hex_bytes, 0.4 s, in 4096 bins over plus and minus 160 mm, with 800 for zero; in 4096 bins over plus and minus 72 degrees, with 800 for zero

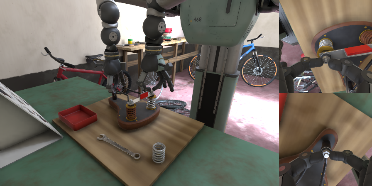R -115 280 666, -1 100 0, 15 0 99, 8, tips 0 -12 129, 23 95 136, 0 14 130, -23 91 138. L 48 245 584, 0 100 1, -87 1 -49, 7, tips 0 14 129, 23 -83 143, 0 -11 131, -23 -83 143. Base. Camera 368, 0 40 92, 100 0 0

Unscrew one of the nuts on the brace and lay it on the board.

7F97FF7FD8007FE7FBDDB8007C080080080080080083E8008008008008017FF8078018007F3FFF800800800800800800800800800800800800800800800
